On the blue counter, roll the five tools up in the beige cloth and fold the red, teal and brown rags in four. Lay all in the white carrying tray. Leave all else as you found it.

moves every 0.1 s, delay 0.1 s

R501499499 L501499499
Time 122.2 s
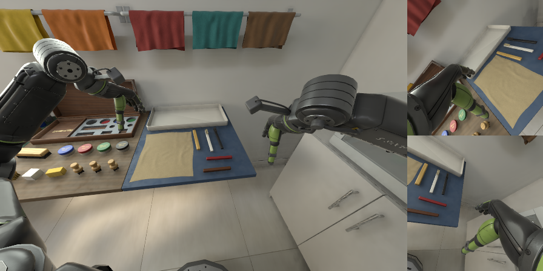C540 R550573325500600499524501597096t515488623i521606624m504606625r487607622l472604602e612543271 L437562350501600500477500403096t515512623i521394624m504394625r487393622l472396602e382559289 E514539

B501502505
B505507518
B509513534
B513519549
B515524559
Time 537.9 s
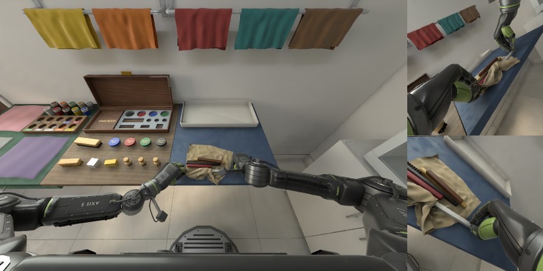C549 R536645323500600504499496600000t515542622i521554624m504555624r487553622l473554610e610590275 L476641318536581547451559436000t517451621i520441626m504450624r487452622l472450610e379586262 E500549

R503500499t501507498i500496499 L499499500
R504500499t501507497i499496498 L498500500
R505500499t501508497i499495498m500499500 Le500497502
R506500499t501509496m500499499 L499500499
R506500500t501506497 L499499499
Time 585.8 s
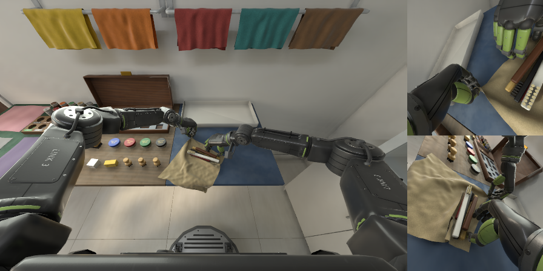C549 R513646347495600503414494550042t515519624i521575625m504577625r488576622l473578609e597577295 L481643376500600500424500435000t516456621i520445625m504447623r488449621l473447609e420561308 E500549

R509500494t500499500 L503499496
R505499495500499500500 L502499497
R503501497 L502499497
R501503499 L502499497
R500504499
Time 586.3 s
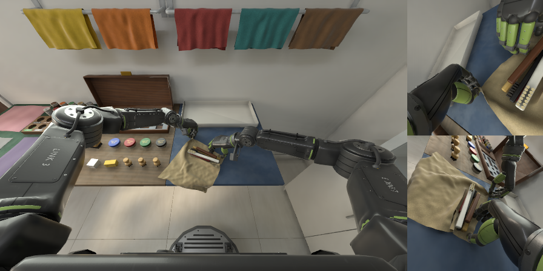C549 R517647345496600503413495549042t515518625i521575625m504575625r488576622l473578609e600577293 L482644375500600500424500435000t516456621i520445625m504447623r488449621l473447609e420561308 E500549

R499503499 L501500498
hold
R500503498
Rt501501500
Rt501502500
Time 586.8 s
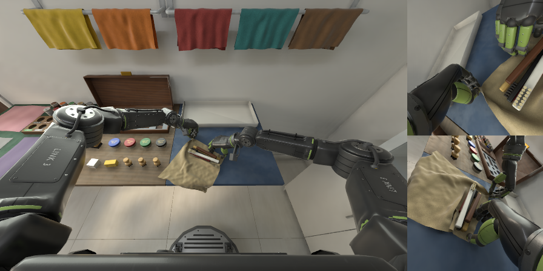C549 R517648345496600503413495549043t515517625i521575625m504575625r488576622l473578609e600577294 L483644375500600500424500435000t516456621i520445625m504447623r488449621l473447609e421561309 E500549

hold
hold
hold
R499502499500500499500
R499502499499500498500
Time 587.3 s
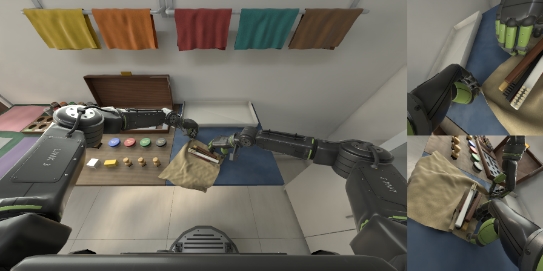C549 R517648345496600502413496549043t515518624i521575625m504575625r488576622l473578609e600577294 L483644375500600500424500435000t516456621i520445625m504447623r488449621l473447609e421561309 E500549

hold
R499501499499500499500t501502500
Rt501506500i501496501m500495500r500495500l500495500
Rt500505500
Ri500496500r500496500
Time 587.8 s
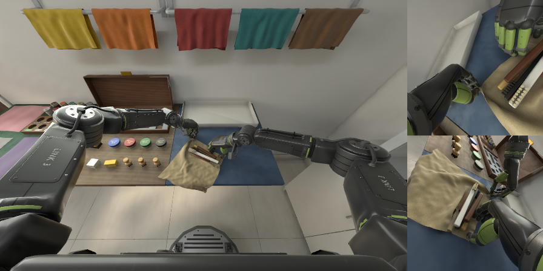C549 R517648345499600501413499549038t515520625i521574626m504573625r488574622l473575609e598577294 L483644375500600500424500435000t516456621i520445625m504447623r488449621l473447609e421561309 E500549

R500501498t500507499i500496499r500494500l500495500
Rt501514497i500493498m500497499r500494500l500495500
Rt501516496i500493498m500496499
Rt500508498i500496499r500497500l500497500
Rt499497501i500501501m500499500r500498500l500497500
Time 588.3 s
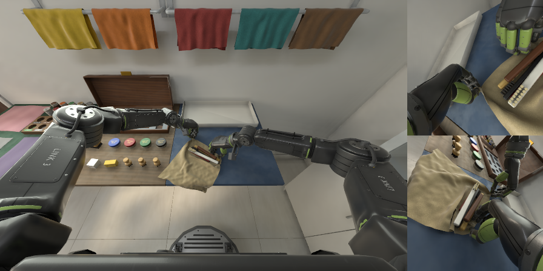C549 R517648345499600501413499549016t516536621i521565624m504567624r488566622l473568609e598577294 L483644374500600500424500435000t516456621i520445625m504447623r488449621l473447609e421561309 E500549

Rr500498500
Rt500498501i500500501m500499500r500498500l500498500
Rt500503500i500498500m500498500r500498500l500498500
Rt500503500
Ri500497500r500498500l500498500
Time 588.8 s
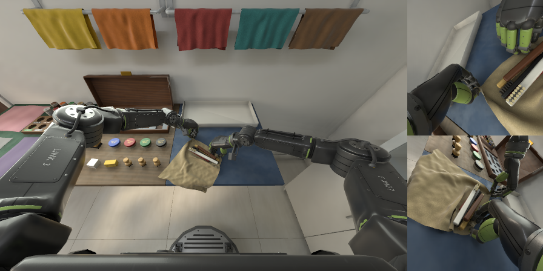C549 R517648345499600501413498549016t515534623i521565625m504565624r488563622l473565609e599577294 L483644374500600500424500435000t516456621i520445625m504447623r488449621l473447609e421561309 E500549

Rt500502500m500498501r500498500
Rt500503499i500497499m500498500r500498500l500498500
Rt501505499i500496499m500497500r500498500l500498500
Rt500503500i500498500r500498500
Rt500501500l500499500
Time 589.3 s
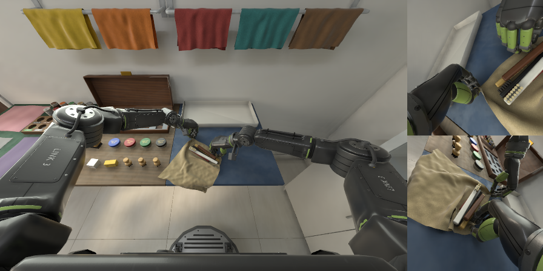C549 R517648345499600501413498549008t516539622i521560624m504562624r488560622l472562609e599577294 L483644374500600500424500435000t516456621i520445625m504447623r488449621l473447609e421561309 E500549

Ri500499500m500498500r500498500l500498500
Rt500501500
Ri500499500
Ri500499500r500499500l500499500
Rt500501500m500499500r500499500l500499500
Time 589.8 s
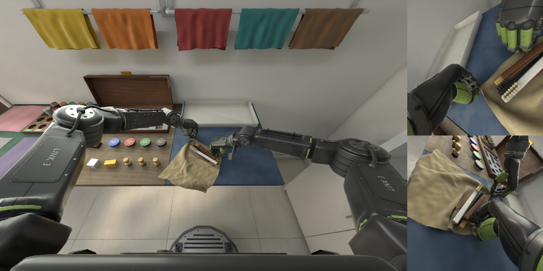C549 R517648345499600501413498549006t516539622i521559624m504560624r488558622l472560609e599577294 L483644374500600500424500435000t516456621i520445625m504447623r488449621l473447609e421561309 E500549

Ri500498500m500498500l500498500
Rt500502500r500499500
Rr500499500
Ri500499500m500498500r500498500l500499500
Rt500502500i500499500
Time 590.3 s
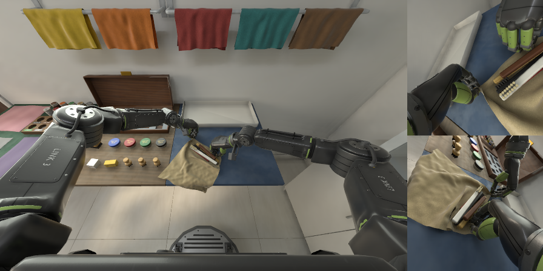C549 R517648345499600501413498549002t516541622i521557624m504559624r488556622l472558609e599577294 L483644374500600500424500435000t516456621i520445625m504447623r488449621l473447609e421561309 E500549

Ri500498500l500499500
Rm500498500r500499500l500498500
Rt500502500r500498500
Rt500505498i500497499m500497499
Rt500507497i500496498m500497499r500498500l500499500
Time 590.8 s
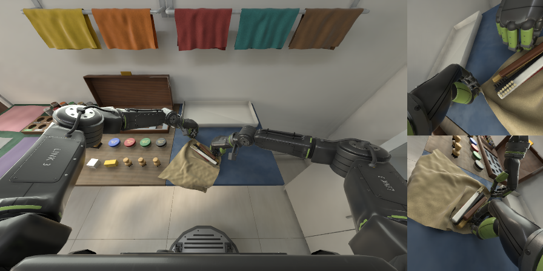C549 R517648345499600501413498549000t516542623i521556625m504557625r488554622l472555609e599577294 L483644374500600500424500435000t516456621i520445625m504447623r488449621l473447609e421561309 E500549

Rt500505499i500496499l500499500
Rt500502499i500497499m500499500
hold
Rt500504498i500496499m500499500l500499500
Rt500503499i500497499
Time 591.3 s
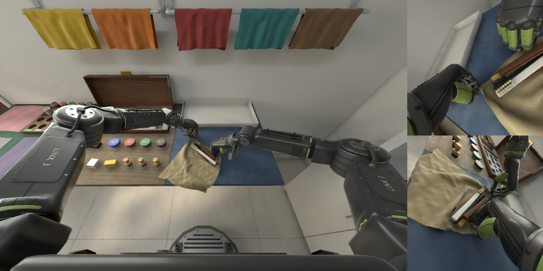C549 R517648345499600501413498549000t516542622i521556625m504555624r488552622l472554609e599577294 L483644374500600500424500435000t516456621i520445625m504447623r488449621l473447609e421561309 E500549

Rt500504499
Rt501507498i499495499 L499498499
R501496499t501505499i499496499 L498496499
R502493500t501506498i500495499r500499500 L498493500
R504490502t501508497i500494498m500499500 L497491501
R505488502l501499500 L496490501
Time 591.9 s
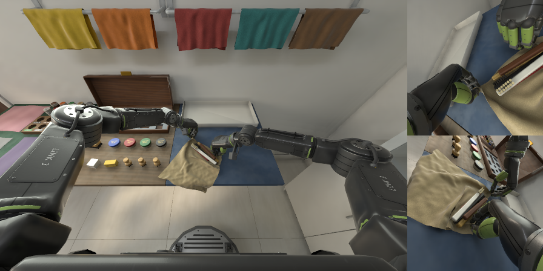C549 R517647345499600501413499549000t515543623i521556625m504554624r488552622l472553609e599576294 L482643375500600500424500435000t516456621i520445625m504447623r488449621l473447609e420560308 E500549

R505488502t501508497m500498500r500499500 L497490500e499494500
R506490503t501509497i499493498 L498492500
R507492504 L499494499
R508494506500501500500t501509497i499492497
R508495509500502499500t501510496i500491496m500498499r500499500l500499500 L500497499
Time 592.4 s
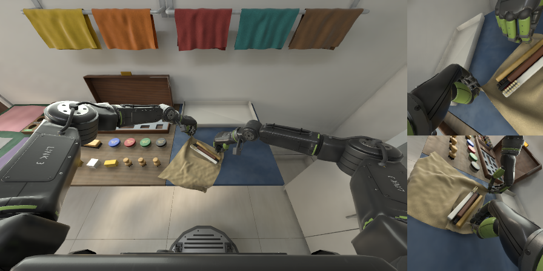C549 R521642347499600501413498549000t515544622i521556626m504552624r488551622l473553609e601574293 L481639375500600500424500435000t516456621i520445625m504447623r488449621l473447609e419557308 E500549

R509496512500503499500
R509496513500503500500i500490497 L500497499i500509497
R509496513500504500500t502510496i499490497 Lm500501500
R508496513500504499500m500498499e496496505 L499498498
R507497514500504499500t502511495e495497505 L499498498
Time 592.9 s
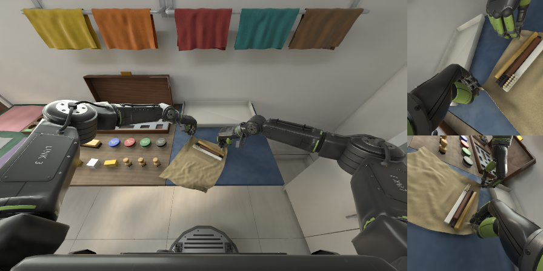C549 R526641354499600500416499554000t515545622i522556626m504552624r488550622l473552609e601573294 L481638375500600500424500435000t516456622i521445625m504447623r488449621l473447609e419557308 E500549

R505497514500504500500i499490496e494499505 L500498498m500501500
R504497514500504500500t502512495 L500498498500499500500
R504497515500505500500m500497499 L500499498500498500500
R504497516500505500500i498489496 L500498498500498500500m500501499
R503498516501505500500t502512495 L500498498500497500500
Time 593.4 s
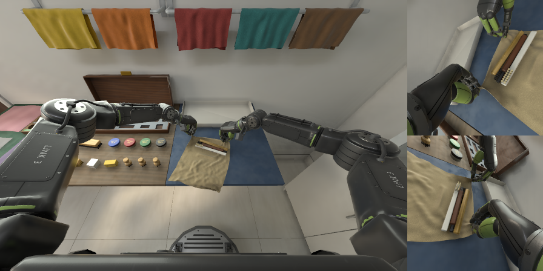C549 R529639363500600500420500560000t515545622i522556626m504552624r488550622l473552609e599571296 L481638375500600500425500434000t516456622i521445625m504448624r488449621l473447609e419556308 E500549

R503498516501506500500i499489496 L500498498500497500500
R503498515500506500500 L500498498500497500500m500501500
R502497513500505500500 L500499498500497500500
R502497511501504499500r500499500
R501498508501503499500l500499500 L500499498500498500500
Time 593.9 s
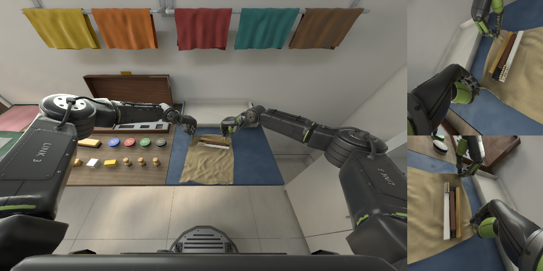C549 R530639371499600500427500568000t515545622i522556626m504551624r488550622l473552609e594572299 L481638375500600500429500430000t516456622i521445625m504448624r488449621l473447609e420553309 E500549

Li499509497
R500498500
Lr500501500
Lt501489496l500501500
R500499499
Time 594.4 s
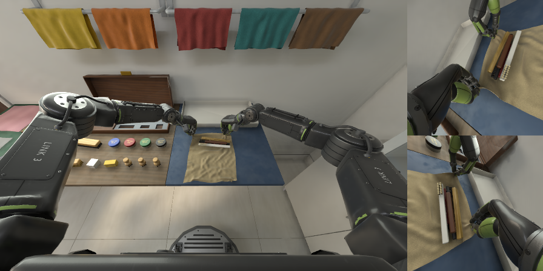C549 R531639374500600500429500570000t515545622i522556626m504551624r488549622l473551609e593572300 L481638375500600500430500429000t516456622i521445625m504448624r488449621l473447609e420552309 E500549

hold
Li499510496m500502499
hold
hold
hold
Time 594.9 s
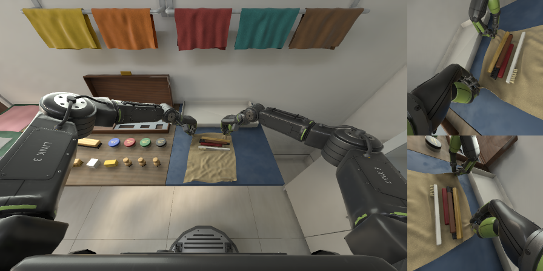C549 R531639374500600501429500570000t515545622i522556626m504551624r488549622l473551609e593572300 L481638375500600500430500429000t516455622i521445625m504448624r488450621l473448609e420552309 E500549

hold
hold
hold
hold
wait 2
R500496497500501501500 L500496497501499499500
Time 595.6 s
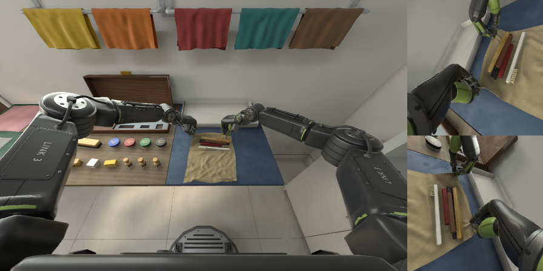C549 R531639374500600501429500570000t515545622i522556626m504551624r488549622l473551609e593572300 L481638375500600500430500429000t516455622i521445625m504448624r488450621l473448609e420552309 E500549

R500493496501501502500 L499493495
R500491495502501502500 L499491493502499499500
R500490494502502502500 L500490493503498498500e494493498
R500490494502502502500 L499489492502498498500e492494497
R500490494503502502500e507494497 L499489492502498497500e493492496
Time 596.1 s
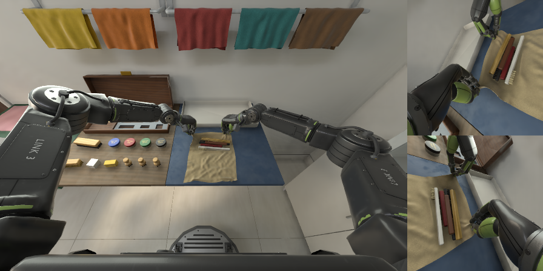C549 R531636372497600503430496572000t515545622i522556626m504551624r488549622l473551609e596571298 L481635373502600503431503427000t516455622i521445625m504448624r488450621l473448609e418548308 E500549

R499490493503502502500 L499490491502498498500e494491497
R500490492502502502500 L500490490502498498500e494492497
R500492491502501502500 L500492489502499498500e491497496
R500493490502501502500 L499493488503499497500e486501494
R499494489503501502500 L500494486503499497500
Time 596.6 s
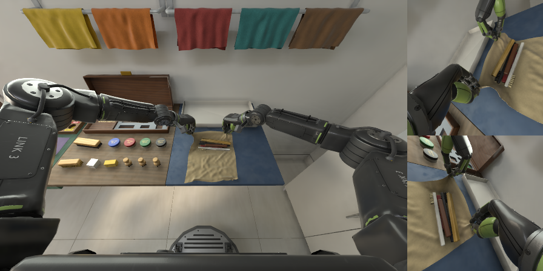C549 R531631369493600507433490573000t515545622i522556626m504551624r488549622l473551609e601568295 L481630369506600507434509425000t516455622i521445625m504448624r488450621l473448609e413543306 E500549

R499494488503501503500 L499494485503499497500
R500493487503501503500 L499493485503499498500
R500494486503501503500 L499493486503499498500
R500495487502501502500 L500494487502499497500
R499496488502501502500 L500495488502499497500
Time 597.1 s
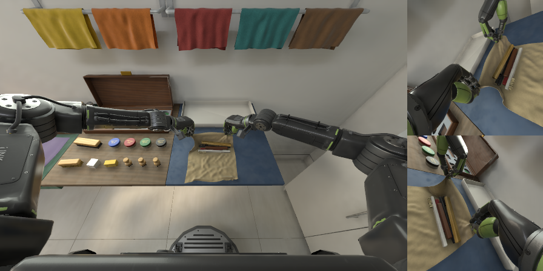C549 R531628364489598513435483574000t515545622i522556626m504551624r488549622l473551609e607569290 L481627362510599513436516425000t515455622i521445625m504448624r488450621l473448609e403549301 E500549

R499495490502501502500 L499496490
R499496492 L499496492502500499500
hold
R500499498
L500499499
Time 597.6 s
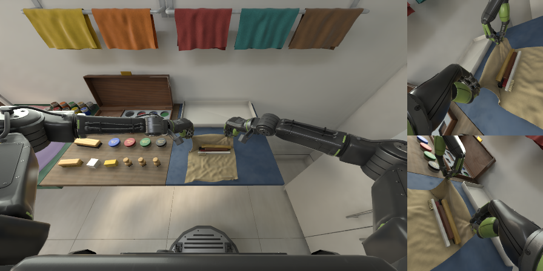C549 R530627360487598516436479574000t515545622i522556626m504551624r488549622l473551609e610569287 L481625358513598516437521425000t515455622i521445625m504448624r488450621l473448609e398553298 E500549

R500499499501500500500
hold
hold
hold
R500500494501501501500 L500500494501499499500
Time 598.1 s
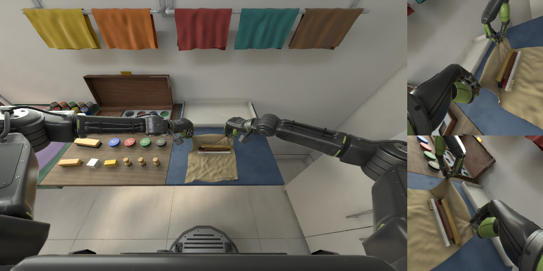C549 R530627360487598516436479574000t515545622i522556626m504551624r488549622l473551609e610570287 L481625358513598516437521425000t515455622i521445625m504448624r488450621l473448609e398553298 E500549

R500500489503503502500 L500501489503498498500
R501501485504504503500 L499501485504497497500
R501501483504504504500 L499501483505496496500
R500502483505504504500 L499502483505496496500
R500502484505504504500 L499503485505497496500
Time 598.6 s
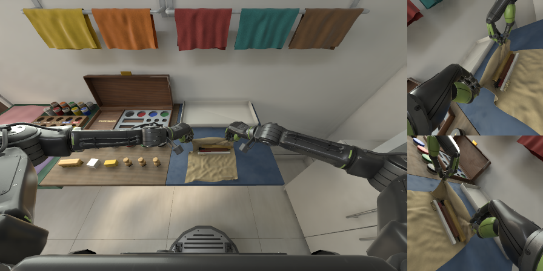C549 R531628353483596523442471576000t515545622i522556626m504551624r488549622l473551609e614574281 L481626352517596523442528423000t515455622i521445625m504448624r488450621l473448609e393561293 E500549

R501504485505504504500 L500504486505497496500e493518489
R501507486505505504500 L500506486505497496500
R501509486505505503500 L500509486505497497500
R501511486505505503500 L500511486505497497500
R500512488505505503500 L499511488504497497500
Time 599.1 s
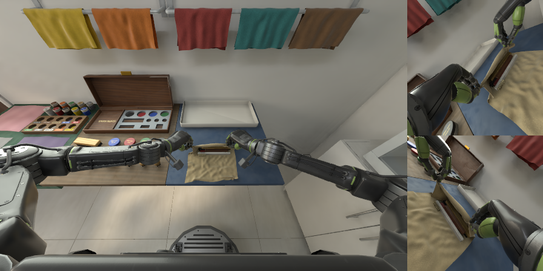C549 R531631346479592533451460578000t515545622i522556626m504551624r488549622l473551609e616583271 L481630346521592533449539423000t515455622i521445625m504448624r488450621l473448609e389573286 E500549

R500512491504504502500 L499511491503497497500
R500511493503504501500 L500511493503497498500
R500510495502504501500e496511492 L500511495503498499500
R500510496502504501500e496510493 L500511496502498499500
R501511496502504501500 L500510496
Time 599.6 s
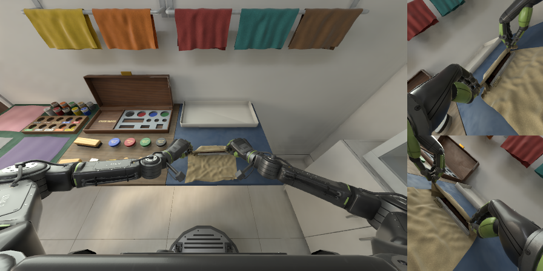C549 R531638343479589540458454579000t515545622i522556626m504551624r488549622l473551609e615593264 L481636342523589539454545423000t515455622i521445625m504448624r488450621l473448609e388583281 E500549

R501510496501503501500 L501510497501499499500
R500510497501502500500 L501509497
R499509499 L500510498
R499508499 L500509500
R500507499 L501508500
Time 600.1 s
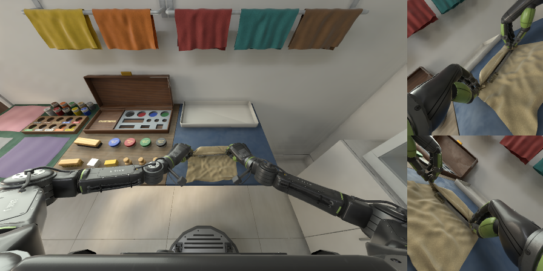C549 R531643342480588543462452579000t515545622i522556626m504551624r488549622l473551609e613598261 L481642342524588540456547423000t515455622i521445625m504448624r488450621l473448609e390588279 E500549

R500506499 L500506499
L500503499
R500500499
hold
hold
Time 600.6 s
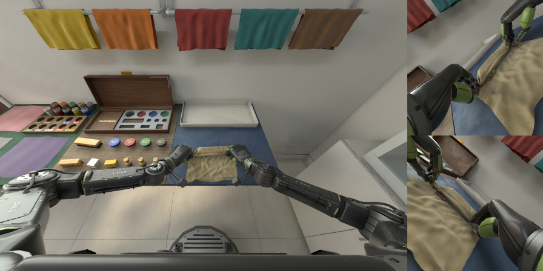C549 R531646342480588543462453579000t515545622i522556626m504551624r488549622l473551609e612599260 L481645342524588540456547423000t515455622i521445625m504448624r488450621l473448609e391590278 E500549

hold
hold
hold
L499498500
hold
hold
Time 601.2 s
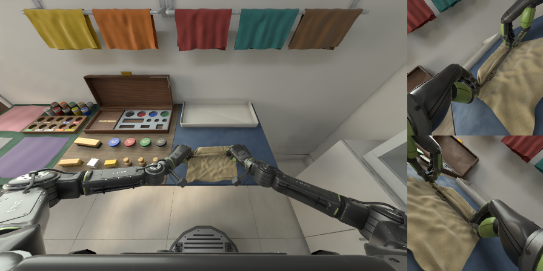C549 R531646342480588543462453579000t515545622i522556626m504551624r488549622l473551609e612599260 L481644342524588540456547423000t515455622i521445625m504448624r488450621l473448609e391589278 E500549

hold
hold
hold
hold
hold
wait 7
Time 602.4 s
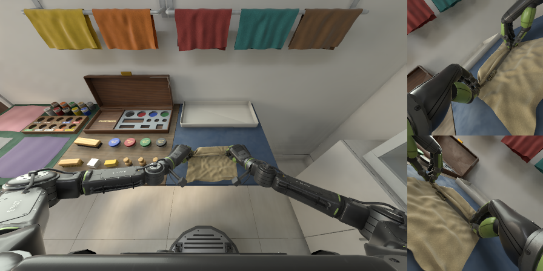C549 R531646342480588543462453579000t515546622i522556626m504551624r488549622l473551609e612599260 L481644342524588540456547423000t515455622i521445625m504448624r488450621l473448609e390589278 E500549

hold
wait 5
R500500498 L500499497
R500500496 L500500496
R500500495 L499500495e500499501
R500500494 L499499494
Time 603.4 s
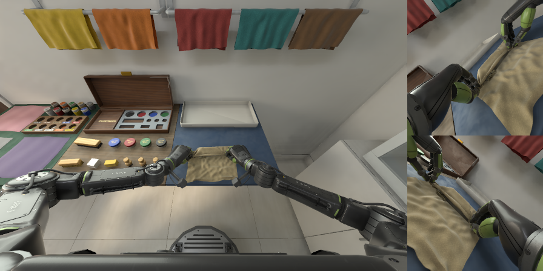C549 R531646341480588543462453579000t515546622i522556626m504551624r488549622l473551609e612600259 L481645341524588540456547423000t515455622i521445625m504448624r488450621l473448609e390590278 E500549

R500500494 L500499494
R500499496 L500501495
R500499498
hold
hold
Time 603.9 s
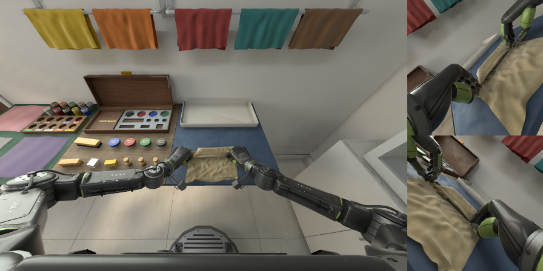C549 R531646339480588543462453579000t515546622i522556626m504551624r488549622l473551609e613600258 L481645339524588541456547423000t515455622i521445625m504448624r488450621l473448609e390589278 E500549

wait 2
Rt502510496i498491496m500500499r500502500l500502501 Lt501492497i500508497m500501500r499499500l500499500
Rt501500499i499497498m500504500r500506500l499506501 Lt501500500i500503499m500497501r499495500l499495501
Rt500491502i499502500m500508502r500508500l500508500 Lt500509502i500497500m500493501r500492500l499492500
Rt500488503i500504500m500508502r500508500l500509500 Lt499511502i500495500m500492501r500491500l500494500
Rt501488502i500504500r500507500 Lt499511502i500495500l500494500
Rt500494501l500504500 Lt500505501l501496500
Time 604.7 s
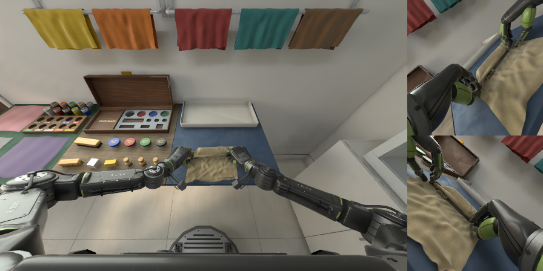C549 R531646339480588543462453579007t515536624i521559625m504559625r488558622l472560609e613600258 L481645339524588540456547423008t515464624i521441625m504441625r487441621l472441609e390589278 E500549

Rt500498500i500501500m500501500 Li500499500
hold
hold
hold
R500499497 L500499498
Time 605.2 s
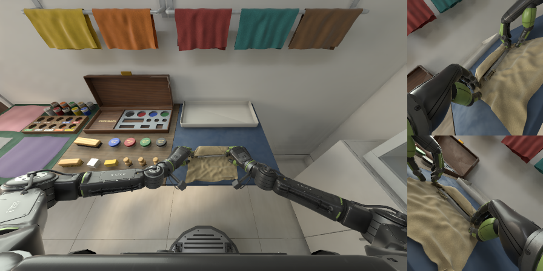C549 R531646339480588543462453579012t515534624i521561625m504560625r488561622l472563609e613600258 L481645339524588540456547423012t515467624i521439625m504440625r487439621l473437609e390589278 E500549

R500499495 L500498495
R500498492t500499500 L500498492
R500498489 L500498489
R501498488 L499498488
R501498488t500499500i500501500m500501500r500501500l500501500 L499497488t500501500i500499500m500498500r500498500l500498500
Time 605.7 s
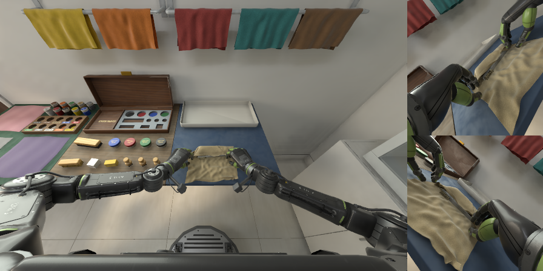C549 R531646336480588543462453579013t515533624i521561625m504560625r488561622l472563609e613600256 L481644336524588540456547423013t515467624i521439625m504440625r487439621l473437609e389590276 E500549

R501496489499500500500t500493500i500507500m500507500r500507500l500507500 L498496489t500507500i500494500m500493500r500493500l500493500
R502494491499499500500t500494500 L497494490499500501500
R504491492498497499500 L495492492i500495500
R505488492497496499500i500501500 L494489492498501502500
R506486492497495498500 L492487492497502502500
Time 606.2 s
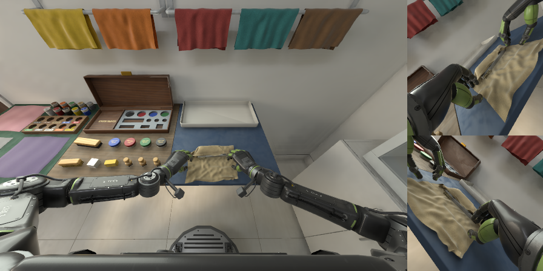C549 R533643331480589540459455579025t515527624i521567625m504567625r488568622l472569609e617597254 L479642331522589539456545423026t515474624i521433625m504433625r487433621l473431609e387589274 E500549

R507487491497495498500t500499500 L492487491496503502500t500501500m500499500r500499500l500499500
R508487489496495498500t500495500i500504500m500504500r500504500l500504500 L493487489496503502500t500504500i500496500m500496500r500496500l500496500e491482500
R508487487496494498500 L493487486496503502500e491482499
R508488486496494497500t500497500 L494489486496503503500
R508490486496494497500 L495491486496503503500
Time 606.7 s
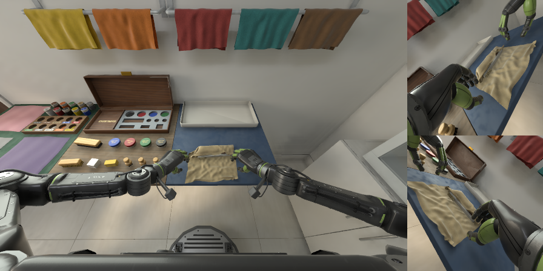C549 R537637325479592532450462578033t515523624i521571625m504571625r488571622l472573609e623585254 L475635324520593532450538422033t515477624i521429625m504429625r487429621l473427609e381580273 E500549

R505493490 L497493490497503501500
R502497495
L499499499500500500500
hold
L500499499
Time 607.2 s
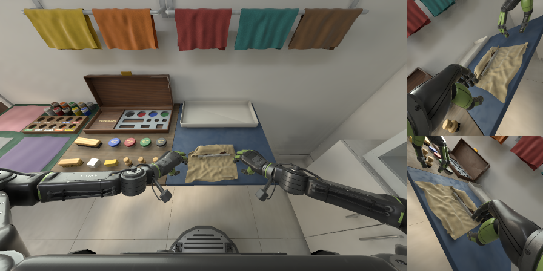C549 R539634322480594529446465577034t515522624i521571625m504571625r488572622l472573609e626579253 L474633321520594528447534422034t515478624i521429625m504429625r487429621l473427609e379576273 E500549

hold
hold
hold
R500499499500499500500
hold
hold
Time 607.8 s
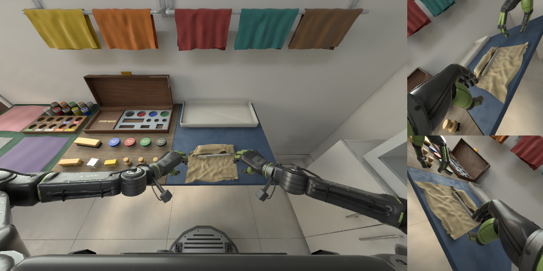C549 R539635322480594528445465576034t515522624i521571625m504571625r488572622l472573609e626579253 L474633321520594528447534422034t515478624i521429625m504429625r487429621l473427609e379576273 E500549

hold
hold
hold
hold
hold
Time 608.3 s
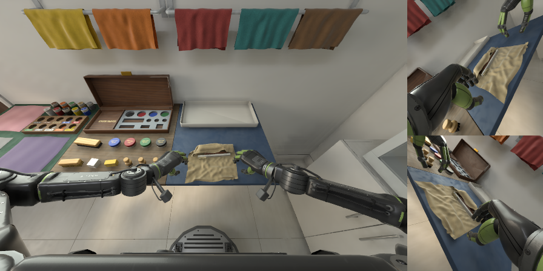C549 R539635322480594528445465576034t515522624i521571625m504571625r488572622l472573609e626578253 L474633321520594528447534422034t515478624i521429625m504429625r487429621l473427609e379576273 E500549

hold
hold
hold
hold
hold
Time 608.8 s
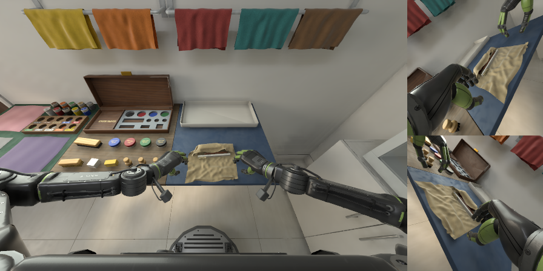C549 R539635322480594528445465576034t515522624i521571625m504571625r488572622l472573609e626578253 L474633321520594528447534422034t515478624i521429625m504429625r487429621l473427609e379576273 E500549

hold
hold
hold
hold
hold
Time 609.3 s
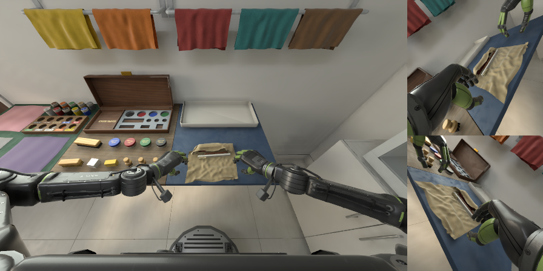C549 R539635322480594528445465576034t515522624i521571625m504571625r488572622l472573609e626578253 L474633321520594528447534422034t515478624i521429625m504429625r487429621l473427609e379576273 E500549

hold
hold
hold
hold
hold
